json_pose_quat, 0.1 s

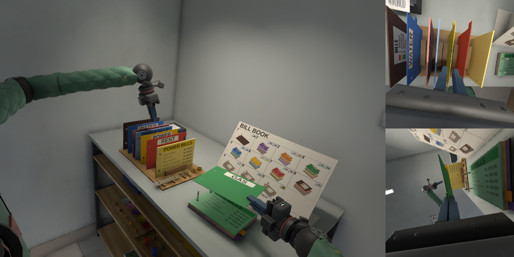R 736 -143 141, 17 98 -4, 3 -4 -100, 1. L 761 434 227, 22 -16 -96, -16 -98 13, 14. Base. Camera 139 -436 605, 67 65 -36, 72 -68 10
{"right": {"position": [0.736, -0.143, 0.141], "rotation": [0.690, -0.719, 0.049, -0.072], "gripper": 0.001}, "left": {"position": [0.761, 0.434, 0.227], "rotation": [0.073, 0.988, -0.070, 0.118], "gripper": 0.014}, "base": [0.000, 0.000, 0.000]}

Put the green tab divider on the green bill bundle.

{"right": {"position": [0.741, -0.157, 0.109], "rotation": [0.679, -0.727, 0.067, -0.072], "gripper": 0.000}, "left": {"position": [0.772, 0.458, 0.206], "rotation": [0.022, 0.988, -0.039, 0.147]}, "base": [0.000, 0.000, -0.001]}
